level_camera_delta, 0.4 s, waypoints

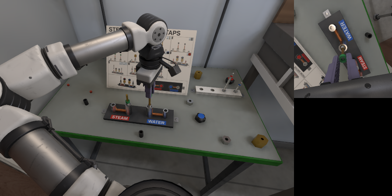R 11 368 385, 0 100 0, -40 0 -91, 17. Base. Head 8 46. Camera 517, 0 72 70, 100 0 0

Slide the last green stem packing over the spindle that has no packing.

R500507500500500500494 B500500500
